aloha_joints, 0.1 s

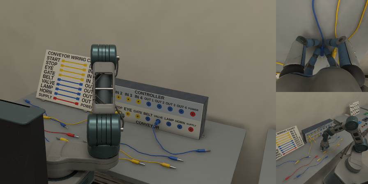R joints 69 -97 31 109 0 39 -107, 452 22 824, 0 0 -100, -70 71 0, 27, tips 0 -26 158, 26 0 158, 0 20 159, -19 0 159. Torso joints 565. Base. Camera -749 -604 1625, 86 33 -38, 37 -93 5
[1.208, -1.697, 0.540, 1.910, 0.001, 0.688, -1.863, 0.17, 0.000, -0.026, 0.158, 0.026, 0.000, 0.158, 0.000, 0.020, 0.159, -0.019, 0.000, 0.159, 0.565, 0.000, 0.000, 0.000]

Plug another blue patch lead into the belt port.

[1.202, -1.692, 0.493, 1.909, 0.002, 0.737, -1.864, 0.08, 0.000, -0.027, 0.158, 0.027, 0.000, 0.157, 0.000, 0.005, 0.153, -0.004, 0.000, 0.153, 0.565, 0.000, 0.000, 0.000]
